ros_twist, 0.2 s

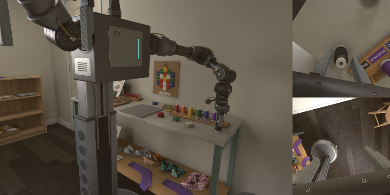R 427 -467 1249, 0 0 -100, 0 -100 0, 110. L 447 469 851, 0 0 -100, -50 87 0, 50. Base. Camera 721 -604 1226, -60 77 -22, 79 62 2

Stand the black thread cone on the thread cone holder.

right_twist: {linear: {x: 0.000, y: 0.000, z: 0.000}, angular: {x: 0.00, y: 0.00, z: 0.00}}
right_gripper: {position: 0.110}
left_twist: {linear: {x: 0.005, y: -0.003, z: -0.003}, angular: {x: 0.00, y: 0.00, z: 0.00}}
left_gripper: {position: 0.050}
cmd_vel: {linear: {x: 0.000, y: 0.000}, angular: {z: 0.00}}
